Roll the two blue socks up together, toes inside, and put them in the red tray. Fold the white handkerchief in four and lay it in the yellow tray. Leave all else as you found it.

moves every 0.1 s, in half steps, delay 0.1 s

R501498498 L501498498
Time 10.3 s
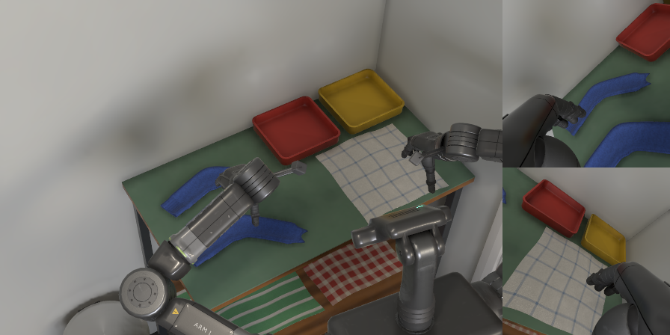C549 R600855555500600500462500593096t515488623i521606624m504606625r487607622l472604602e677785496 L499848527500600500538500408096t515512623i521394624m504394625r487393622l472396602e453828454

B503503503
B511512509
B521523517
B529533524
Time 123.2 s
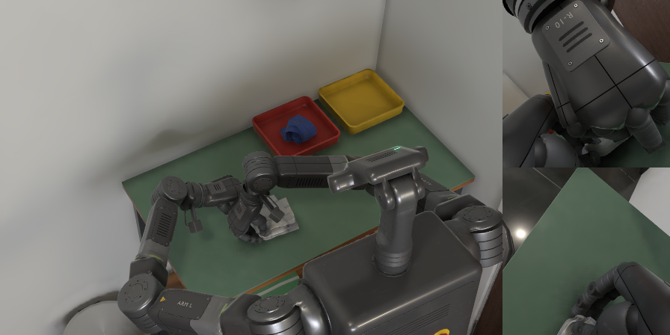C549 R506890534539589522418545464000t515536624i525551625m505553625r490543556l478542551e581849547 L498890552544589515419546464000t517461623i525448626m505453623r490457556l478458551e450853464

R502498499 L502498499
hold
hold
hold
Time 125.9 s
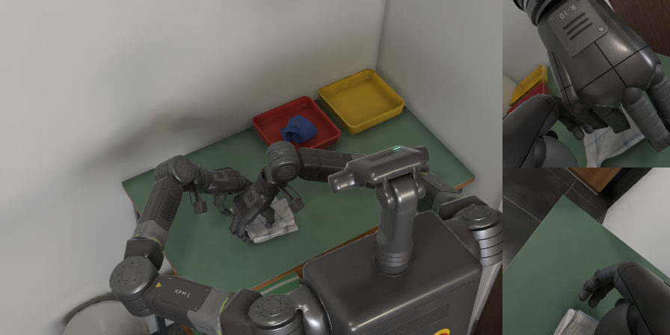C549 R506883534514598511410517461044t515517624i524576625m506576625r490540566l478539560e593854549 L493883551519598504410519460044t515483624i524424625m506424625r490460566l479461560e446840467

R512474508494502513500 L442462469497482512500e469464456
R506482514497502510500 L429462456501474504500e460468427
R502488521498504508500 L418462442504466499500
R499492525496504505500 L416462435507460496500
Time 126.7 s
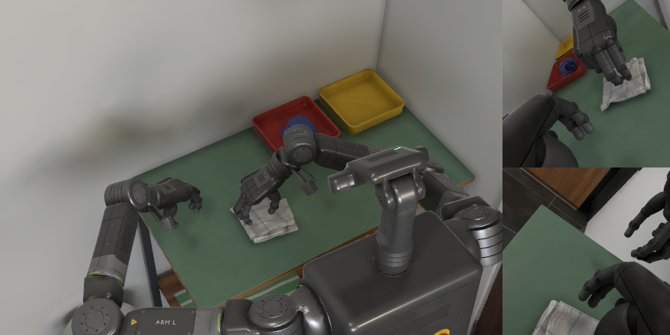C549 R507877541500600505407502464044t515517624i524576625m506576625r490540566l478539560e601855550 L461868531511599512434516427044t515483624i524424625m506424625r490460566l479461560e434829433

R500494516499504502500 L445474458505474497500
R501496513 L464482471502482499500
L485490487
L497496495500498500500
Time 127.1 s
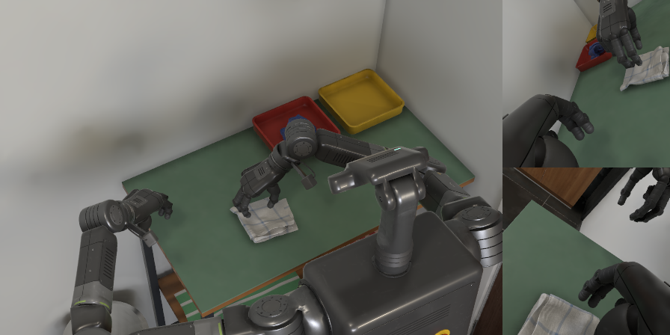C549 R506876545499600504406501466044t515517624i524576625m506576625r490540566l478539560e601855550 L448863522510598518451521415044t515483624i524424625m506424625r490460566l479461560e434825417

hold
hold
hold
Re492518490
Re482538474 Le499494502
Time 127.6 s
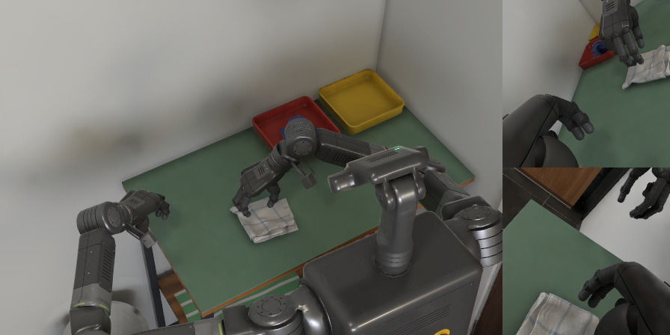C549 R506876545499600504406501466044t515517624i524576625m506576625r490540566l478539560e601855550 L447863521510598518452521415044t515483624i524424625m506424625r490460566l479461560e434824417

Re476546466 L502496501
Re473544463
R502498501e473538463
Re482522476
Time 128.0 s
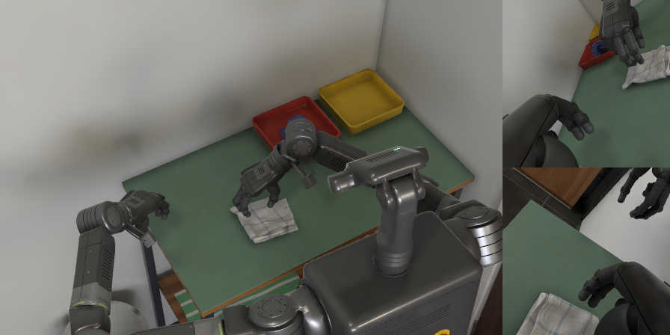C549 R506876545499600504406500466044t515517624i524576625m506576625r490540566l478539560e596863544 L447863521510598518452521415044t515483624i524424625m506424625r490460566l479461560e434824417

hold
hold
hold
R502510501e511496507
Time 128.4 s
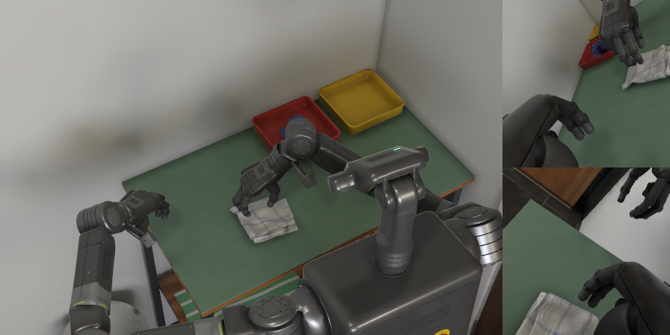C549 R506876545499600504406500466044t515517624i524576625m506576625r490540566l478539560e594866541 L447863522510598518452521415044t515483624i524424625m506424625r490460566l479461560e434824417

R503526505498498501500e518494511
R504544509494496500500e518502503
R504554509494494500500
R502554507496494499500
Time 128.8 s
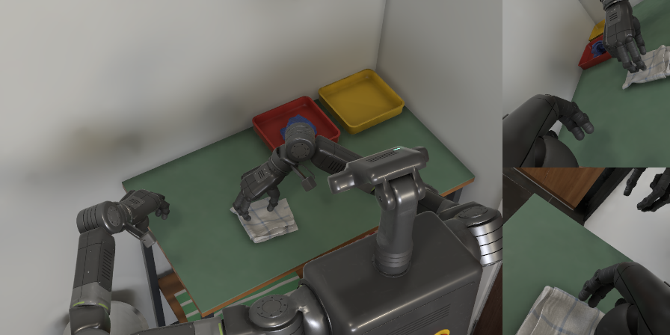C549 R506885547499600501407499464044t515517624i524576625m506576625r490540566l478539560e598866542 L447862522510598518452521415044t515483624i524424625m506424625r490460566l479461560e434824417

R501542504
R501524502
R502514499
R502506499
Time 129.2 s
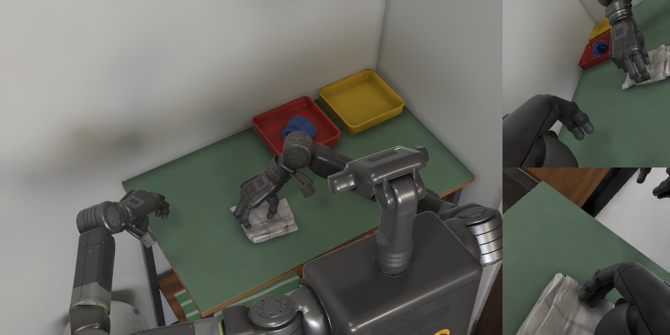C549 R506891547499600500407500462044t515517624i524576625m506576625r490540566l478539560e598868540 L447863521510598518452521415044t515483624i524424625m506424625r490460566l479461560e434824417

hold
hold
R504504499t500502500i500498500m500498500
R505504497t500508500i500492500m500492500
Rt500511500i500488500m500489500
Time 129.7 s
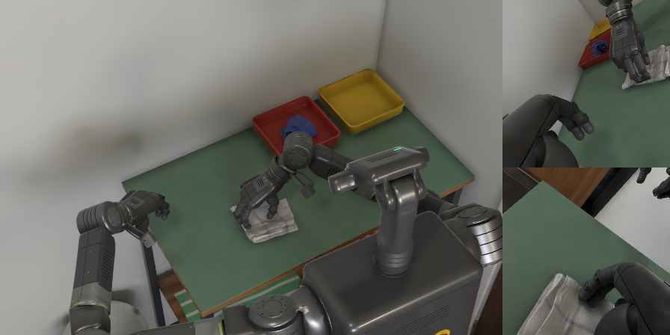C549 R506891547499600500407500462043t515517624i524575625m506575625r490540566l478539560e598868540 L447863521510598518452521415044t515483624i524424625m506424625r490460566l479461560e434824417

Rt500511500i500488500m500489500
Rt500510500i500495500m500496500
Rt500505500i500496500m500496500
Rm500497500
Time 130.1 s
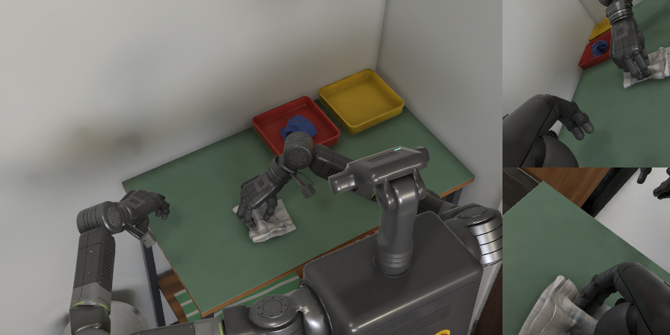C549 R506891547499600500407500462022t514528624i524564625m506565625r490540566l478539560e598868540 L447863521510598518452521415044t515483624i524424625m506424625r490460566l479461560e434824417

Rt501504500
Rt501505499i499497499l500500499
Rt502513497i499493498m500495498r500500498l500500498
Rt502520494i498490497m500491497r500500497l501500497
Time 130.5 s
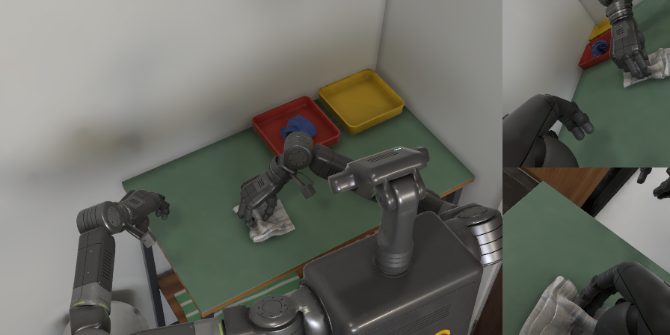C549 R506891547499600500407500462016t515530624i523561625m506562625r490540566l478539559e598868540 L447863521510598518452521415044t515483624i524424625m506424625r490460566l479461560e434824417

Rt502518494m500492497
R502502501t501511496i499494498r500500497l501501497
Rt500505498i500497499m500498499r500500497
Rt500502500i500498500m500499500r500500497l500500498
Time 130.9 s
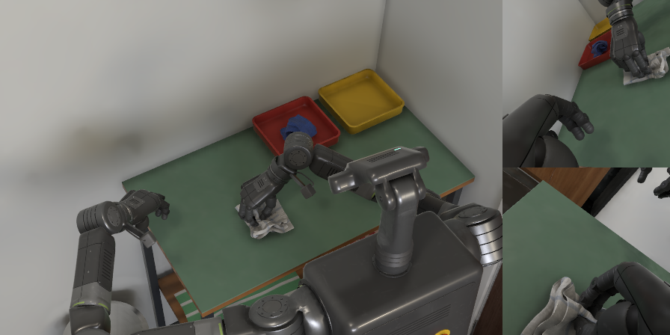C549 R506892547499600500407500462001t516540622i523556624m506556623r490540562l479540556e598868540 L447862521510598518452521415044t515483624i524424625m506424625r490460566l479461560e434824417

Rt500499501i500499501m500500501r500500497l500500498
Rt500498501i500500501m500501501l500500498
Rt499498501r499501499
Rt499498501r499502500
Rt499497501r500501502l500500502
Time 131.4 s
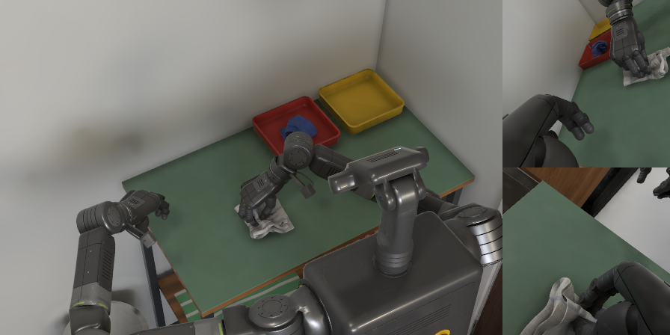C549 R506892547499600500407499462003t516538623i523556625m506557624r490541559l479540553e598868540 L447862521510598518452521415044t515483624i524424625m506424625r490460566l479461560e434824417

Rt500499500i501500500r500500503l500500503
R504502499t500506498i500497499m499496499r500500502l500500502
R505502497t501514495i499493498m499493497r500501499l500500499
Rt502517493i498491497m499492496r500501497
Rt502517493m500493497l501501498
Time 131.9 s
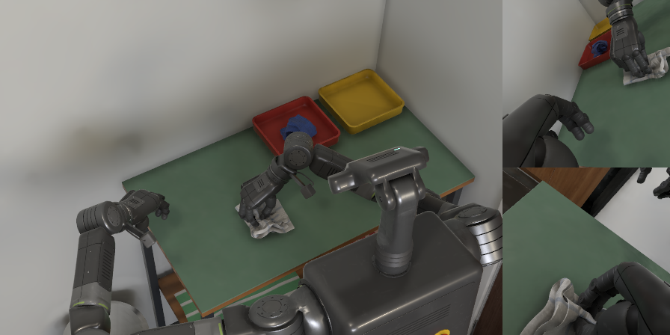C549 R506892547499600500407499462001t515539623i523555624m506555624r490541561l478540555e598869540 L447863521510598518452521415044t515483624i524424625m506424625r490460566l479461560e434824417

Rm500493497r500501497l501501498
Rt502517493l500501498
R502496499t502518493i499491496m499492496r500501498
R502488499l500501499
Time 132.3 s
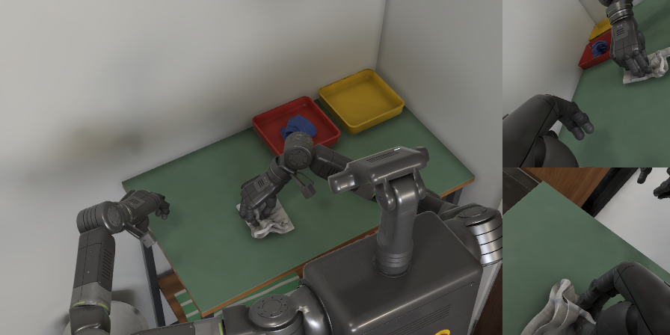C549 R506892547499600500407499462000t515539623i523554625m506555624r490543557l479541552e598869540 L447862521510598518452521415044t515483624i524424625m506424625r490460566l479461560e434824417

R502474499499502502500
R502460501499504502500
R505452505499506502500i498491497
R506448508499508502500
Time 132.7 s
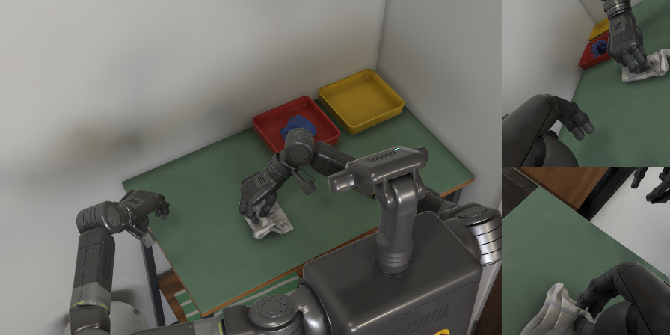C549 R506887547499600500407499464000t515540623i524554624m505554624r490543556l478542551e598867541 L447863522510598518452521415044t515483624i524424625m506424625r490460566l479461560e434824417

R511446513499510502500
R516444517497512503500i498490496
R517446519499514504500m500492497
R517452519499514504500
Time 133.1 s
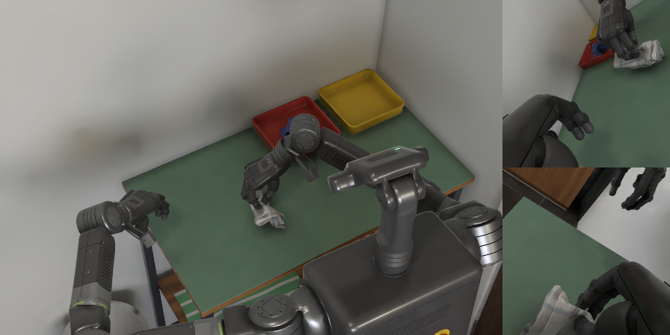C549 R508876550497600499404497471000t516540623i524554625m505554623r490543556l478542551e598864544 L447862521510598518452521415044t515483624i524424625m506424625r490460566l479461560e434824417

R513462514499510502500t502518493
R508474508499506502500
R505488504m500492496 L502498499
R504496501i497490496
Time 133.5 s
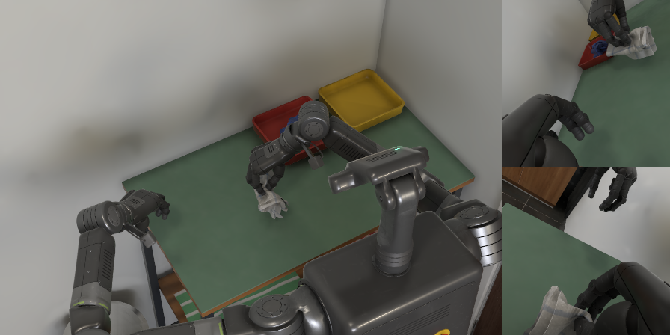C549 R510868553495600499402495479000t516540623i524554625m505554624r490543556l478542551e600861546 L447862522510598518452521415044t515483624i524424625m506424625r490460566l479461560e434824417

Rm500491496
Rt502519492
Ri498489496
hold
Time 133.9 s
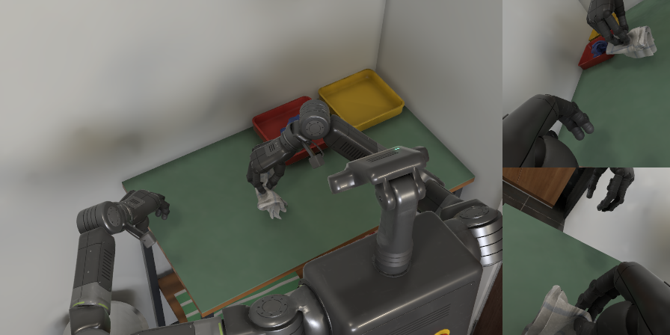C549 R510868553495600499402495479000t516540623i523554625m505554624r490543556l478542551e600861546 L447863521510598518452521415044t515483624i524424625m506424625r490460566l479461560e434824417

hold
hold
hold
hold
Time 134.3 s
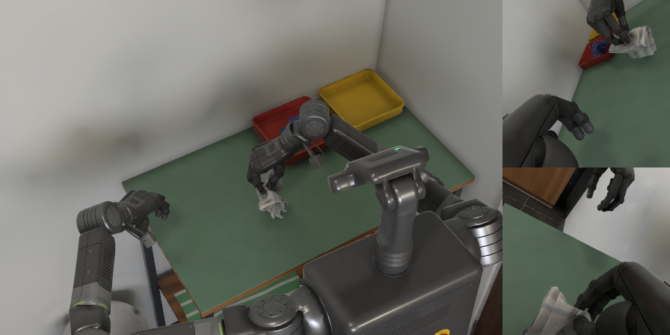C549 R510868553495600499402495479000t516541623i524554625m505553624r490543556l478542551e600861546 L447863521510598518452521415044t515483624i524424625m506424625r490460566l479461560e434824417

hold
hold
hold
hold
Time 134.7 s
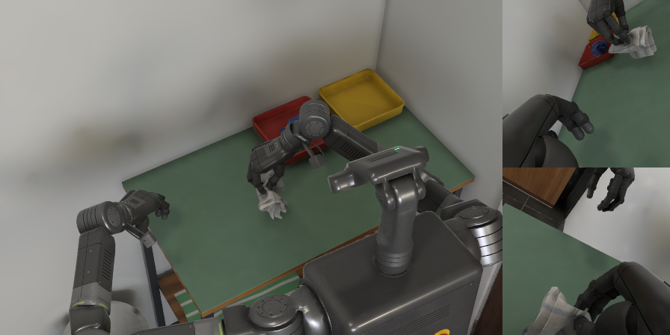C549 R510868553495600499402495479000t516541623i524554625m505553624r490543556l478542551e600861546 L447863521510598518452521415044t515483624i524424625m506424625r490460566l479461560e434824417

hold
hold
hold
R512496510500506500500
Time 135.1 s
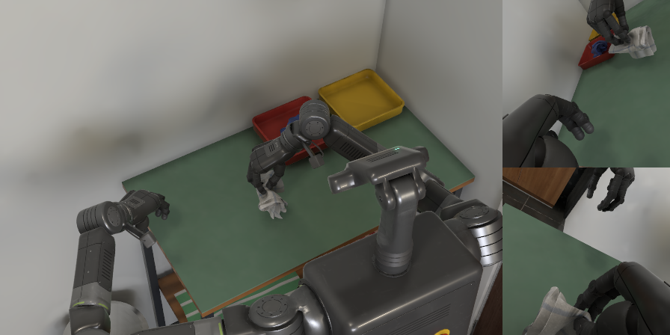C549 R510868553495600499402495479000t516541623i524554625m505553624r490543556l478542551e600861546 L447863521510598518452521415044t515483624i524424625m506424625r490460566l479461560e434824417

R525496523500514500500
R542496543499522502500
R556494559501528502500
R564492568501534502500
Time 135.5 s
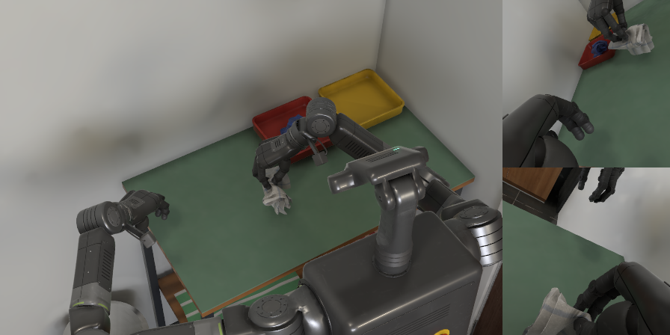C549 R515867558494600499401494488000t516541623i524554625m505553624r490543556l478542551e604861547 L447863521510598518452521415044t515483624i524424625m506424625r490460566l479461560e434824417

R568490571501536502500
R569492573501536502500
R569492573499536502500
R569492573499536502500
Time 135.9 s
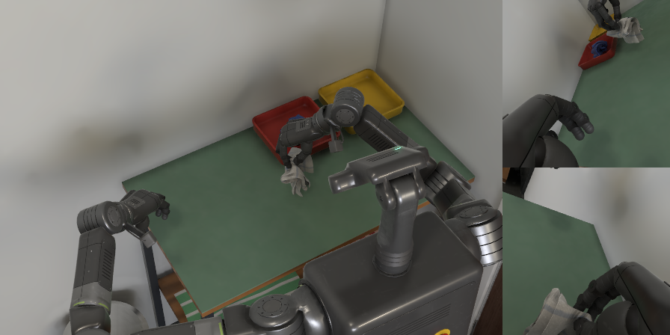C549 R531866576493600502402492517000t516541623i524554625m505553624r490543556l478542551e619861548 L447863521510598518452521415044t515483624i524424625m506424625r490460566l479461560e434824417

R569492573501536502500
R569492573501536502500
R567494573501536502500
R568496577503536505500
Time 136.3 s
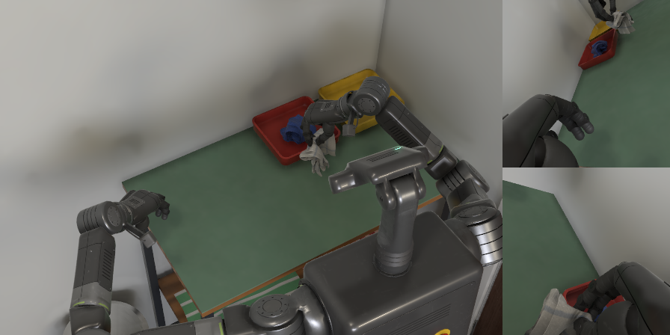C549 R543865590492600504409491540000t516541623i524554625m505553624r490543556l478542551e627860547 L447863521510598518452521415044t515483624i524424625m506424625r490460566l479461560e434824417

R568498577505534505500
R571498580507532506500
R571500582509532507500
R571502582509532507500
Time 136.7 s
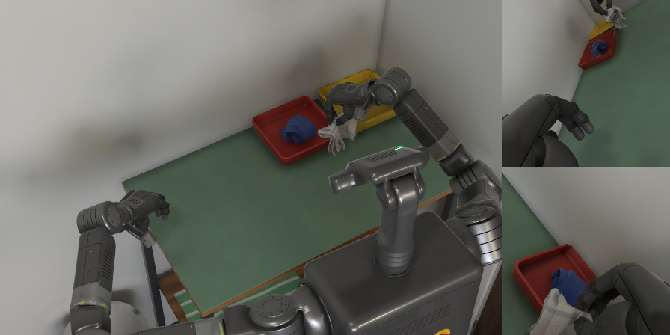C549 R558864607489599509422486561000t516541623i524554625m505553624r490543556l478542551e634859546 L447863521510598518452521415044t515483624i524424625m506424625r490460566l479461560e434824417

R569502581510530509500m500492496
R567504579510530509500
R563510571509528507500
R554522559509522507500
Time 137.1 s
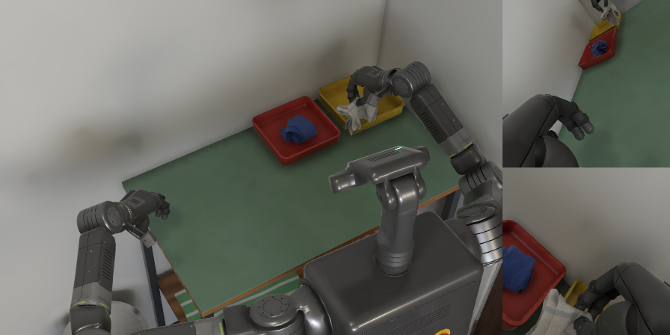C549 R572865626486597518439477576000t516541623i524554625m505552624r490543556l478542551e638858545 L447863522510598518452521415044t515483624i524424625m506424625r490460566l479461560e434824417

R543536547509518505500
R523544537507512504500
R505546533504506501500
R491546533499504498500
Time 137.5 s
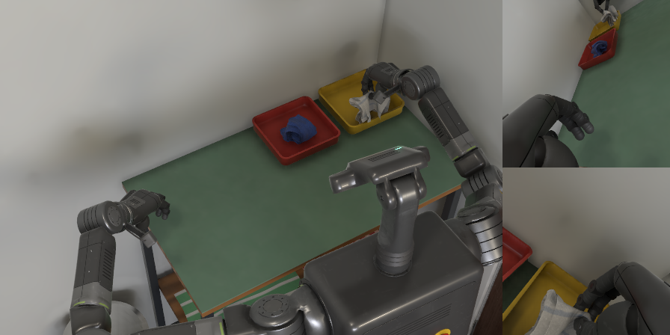C549 R581872637485596525451471582000t516541623i524554625m505552624r490543556l478542551e639860544 L447862522510598518452521415044t515483624i524424625m506424625r490460566l479461560e434824417

R482542536493502496500
R480538536489500495500
R480534534489500493500
R483530533488500490500
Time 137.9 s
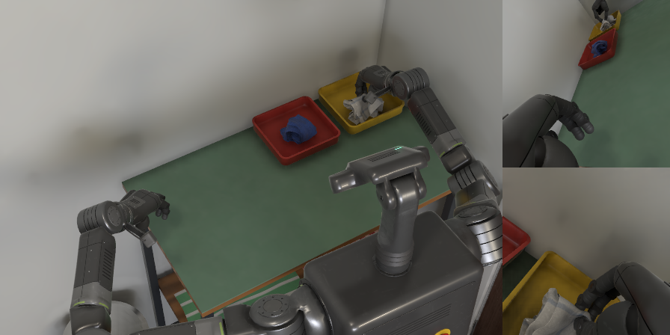C549 R578882645488597520452476584000t516541623i524554625m505552624r490543556l478542551e630859547 L447863522510598518452521415044t515483624i524424625m506424625r490460566l479461560e434824417

R484524527484500489500
R488520522482500489500
R491516518484500491500
R492512512488500492500
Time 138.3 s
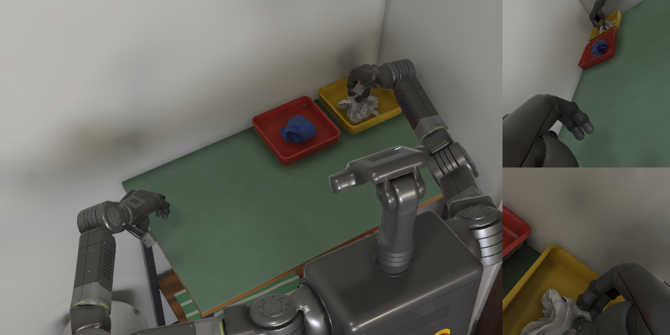C549 R575889651495600509450490586000t516541623i524554625m505552624r490543556l478542551e617850554 L447862522510598518452521415044t515483624i524424625m506424625r490460566l479461560e434824417

R496510505491500493500
hold
R504506499498502499500
hold
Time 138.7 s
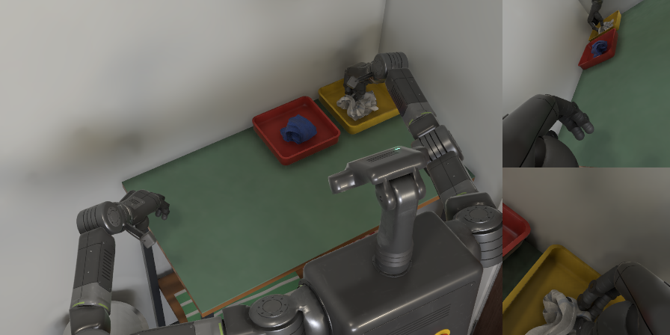C549 R573890653499600502450498586000t516541623i524554625m505553624r490543556l478542551e609840557 L447863521510598518452521415044t515483624i524424625m506424625r490460566l479461560e434824417

hold
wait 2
R503504497
R501504496t501507497i498499499m501501499r500499501l500499501
Rt499486501i500516501m501518501r500498504l500499503
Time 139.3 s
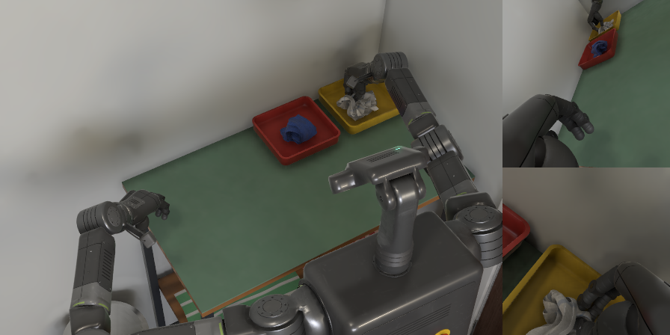C549 R573890652499600502450498587000t516541623i524554625m505553624r490543556l478542551e609841557 L447863521510598518452521415044t515483624i524424625m506424625r490460566l479461560e434824417

Rt499472501i501527500m501527501r500498508l501497506
R502500499t499468502i500525500m500525501l501498506
Rt500472500i499515499m500515500
R502502499t500480499r500500502
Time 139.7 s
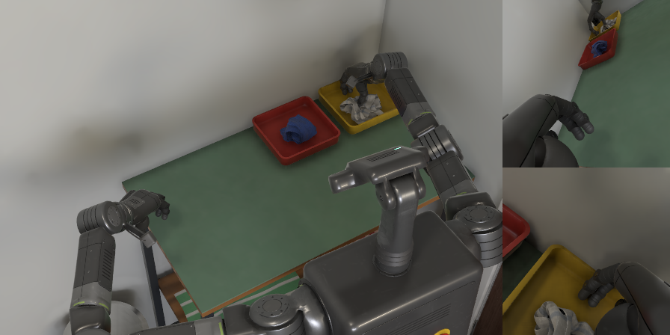C549 R573890653499600501450498587049t515516624i524580626m506580625r490541564l479539558e609841557 L447863521510598518452521415044t515483624i524424625m506424625r490460566l479461560e434824417

Rt500487499r500500502l500500502
Rt500493499l500500501
Rt500498500
R504500501t500502500
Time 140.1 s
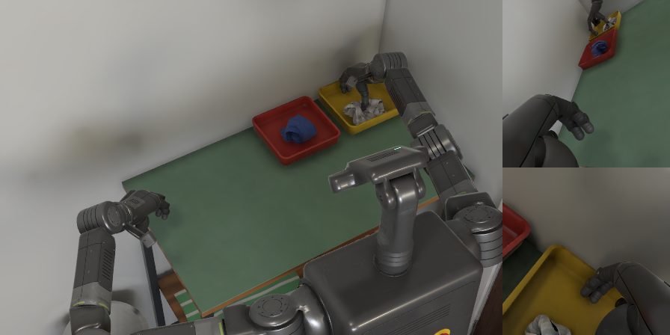C549 R573890653499600501450499587067t515501623i523583625m506583625r490541566l479539559e609840557 L447863521510598518452521415044t515483624i524424625m506424625r490460566l479461560e434824417

Rt501504501
Rt500505501
Rt500506501
R502500501t500507500
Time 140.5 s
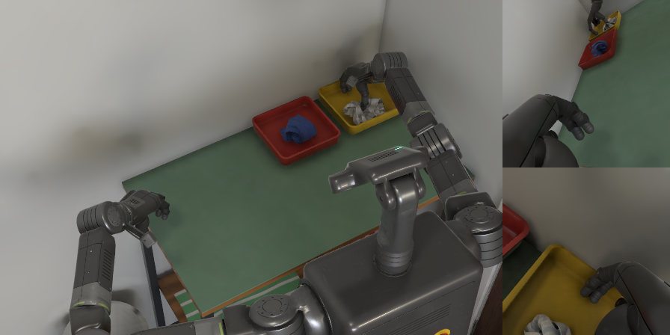C549 R573890653499600501450499587065t515503624i523583625m506583625r490541566l479539559e608839558 L447862521510598518452521415044t515483624i524424625m506424625r490460566l479461560e434824417

Rt500508500
Rt500507500
R502500501t500506500m500499500
R502496501
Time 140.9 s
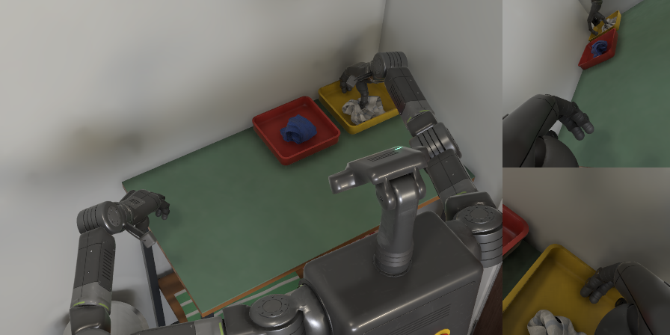C549 R573890653499600501450499587058t515510624i523583625m506583625r490541566l479539559e608839558 L447863521510598518452521415044t515483624i524424625m506424625r490460566l479461560e434824417

R500490500t500504500
R502474499t500502501
R504456495500500500500t500500501
R507442481t500498500m500501500
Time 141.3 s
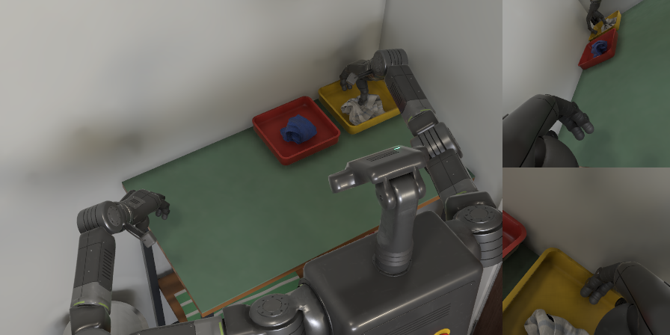C549 R573887653499600501450498587054t515514624i523583625m506582625r490541566l479539559e609839558 L447863522510598518452521415044t515483624i524424625m506424625r490460566l479461560e434824417

R512436464502500501500t500498500
R520438451503500503500t500498500
R519444445503500503500
R515458452503500503500
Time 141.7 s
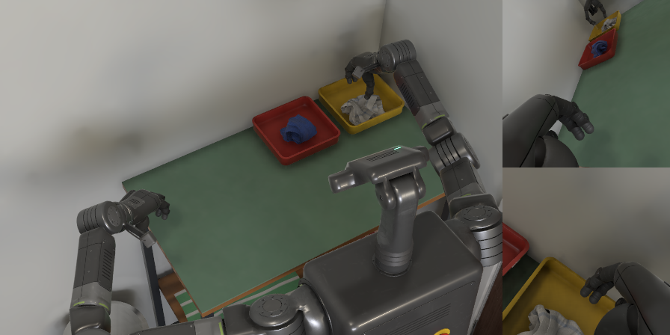C549 R576874645499600503450496587056t515511625i523583625m506583625r490541566l479539559e619845556 L447862521510598518452521415044t515483624i524424625m506424625r490460566l479461560e434824417

R511470468
R506486485
hold
R501498498
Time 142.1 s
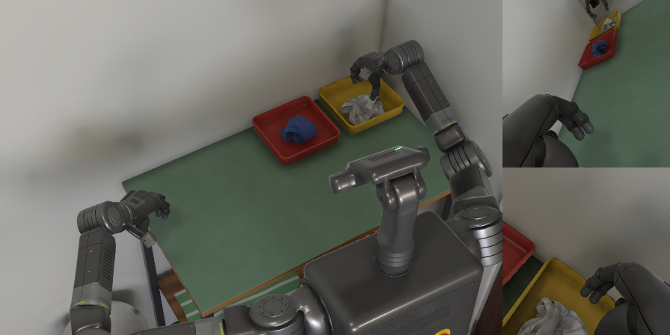C549 R578869640498600505451495587057t515511625i523583625m506583625r490541566l479539559e626849553 L447863522510598518452521415044t515483624i524424625m506424625r490460566l479461560e434824417

hold
Rt500502500i500497500m500497500
R501502504t500508500i500491500m500492500
R499510510t500503500i500495500m500495500
R500522516498500499500t500507499i500497500r500500499
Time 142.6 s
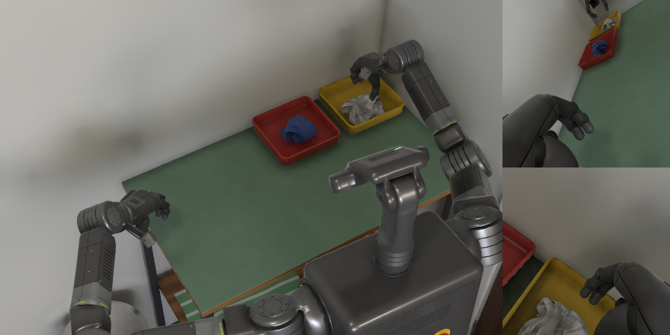C549 R578869640498600504451495587051t515513625i523579625m506579625r490541566l479539559e626849553 L447862521510598518452521415044t515483624i524424625m506424625r490460566l479461560e434824417

R500530523t500501500i500499500m500498500r500499500
R499534527499500498500t500504500i500496500m500495500
R498536529499500498500t500504500
R500534529499500498500i500496500m500496500
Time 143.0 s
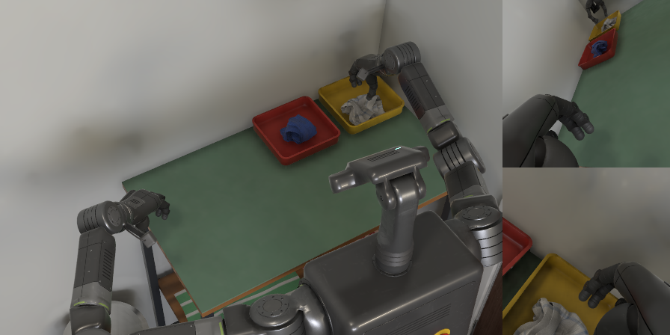C549 R577876645498600503450497587042t515518624i523575625m506575625r490540566l479539559e622847555 L447863522510598518452521415044t515483624i524424625m506424625r490460566l479461560e434824417

R499536525498500499500t500505499i500498500m500498499
R501534519498500499500t501513497i500494499m500494498r500500498l500500498
R501532513t500501500i501500500m500499500r500501500l501500500
R501528504t500506499i500497500m500496500r500501498l500500499
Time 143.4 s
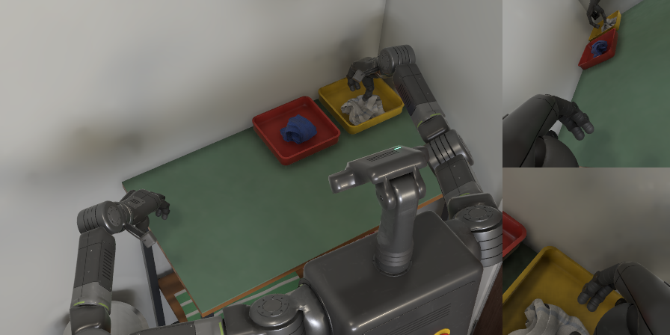C549 R577884650499600500450499587029t515526623i523570625m506570624r490540566l479539559e615843557 L447863522510598518452521415044t515483624i524424625m506424625r490460566l479461560e434824417

R502526501t499494502i500502501m500503502r500500501l500500501
R502522499m500503501
R501512498500500500500
R501504498m500501500
